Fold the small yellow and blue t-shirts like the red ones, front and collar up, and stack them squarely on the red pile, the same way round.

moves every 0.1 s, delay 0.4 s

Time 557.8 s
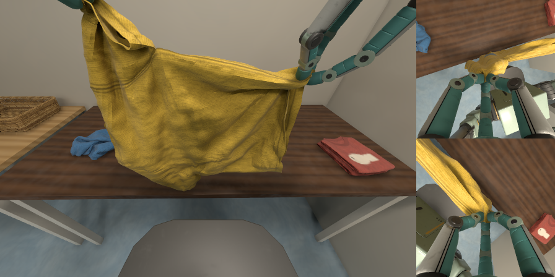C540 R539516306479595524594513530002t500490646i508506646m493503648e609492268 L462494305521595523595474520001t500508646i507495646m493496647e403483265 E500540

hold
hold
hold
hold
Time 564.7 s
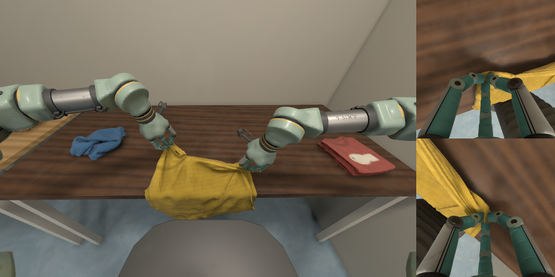C541 R538607336481595526595511530002t500490646i508506646m493503648e613535298 L461594352519595525595476520001t500508646i507495646m493496647e390536301 E500540

R504501533508500499500 L504507538509499501500
R503501534509501499500 L504506538510499501500
R504501534510501499500 L504506538510499501500
R504501535510501499500 L503506538510499501500
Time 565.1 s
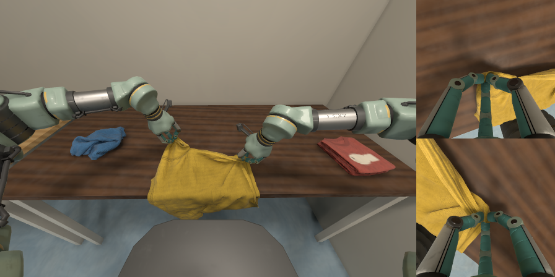C541 R539608347482593533595507530002t500490646i508506646m493504648e612537300 L462598366518593532595476519001t500508646i507495646m493496647e395539306 E500540

R504501535510500499500 L503506538510500501500
R503501537511500499500 L504505538511500501500
R503501537511500499500 L504504538511500501500
R503500534510501499500e489506509 L504504534510499501500
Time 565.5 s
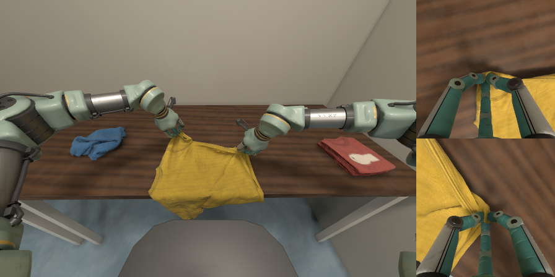C541 R540609358484590541595504530002t500490646i508506646m493504648e610538301 L464600378516590541595475517001t500508646i507495645m493496647e399542309 E500540

R503499529509501499500 L502502529509499501500
R502499522507501499500 L502501521507499501500
R501499515505500499500 L501500515505500500500
R501499508 L501499508503500500500
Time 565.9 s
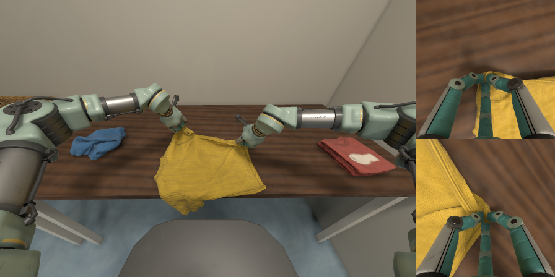C541 R541610371485584552595499530002t500490646i508506646m494504648e608541304 L465602392515584551596474514000t500508646i507495645m493496647e404545312 E500540

hold
hold
hold
hold
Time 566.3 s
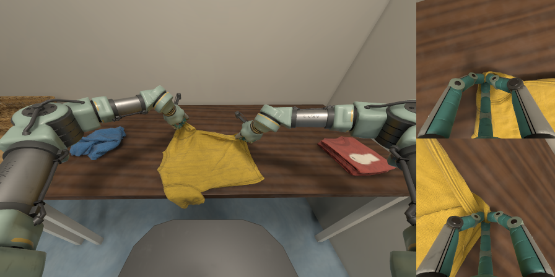C541 R542609380486580558596496529002t500490646i508506646m494504648e605542306 L465603400514580558596474513000t500508646i507495645m493496647e409548315 E500540

hold
R499499499
hold
hold
R499498498
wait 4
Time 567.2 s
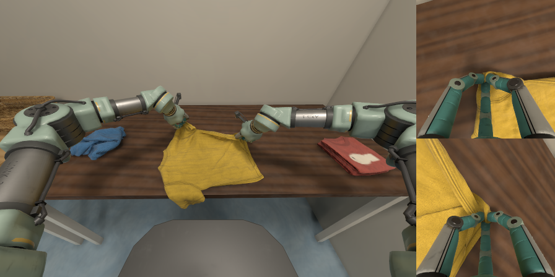C541 R542609380486580558596496529002t500490646i508506646m494504648e605543306 L465603400514580558596474513000t500508646i507495645m493496647e409549315 E500540

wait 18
R499500494 L500499501
R498500489 L500500502
R497501485 L500500503
R497501484 L500500503
R497502483 L500500504
R497502484 L500500503
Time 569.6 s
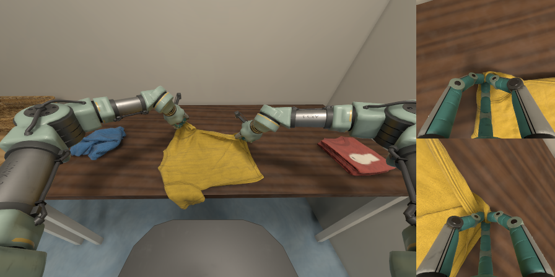C541 R542609379486580558596495529002t500490646i508506646m494504648e606543305 L465603401514580558596474513000t500508646i507495645m493496647e409549315 E500540

R498501489 L499500502
hold
hold
hold
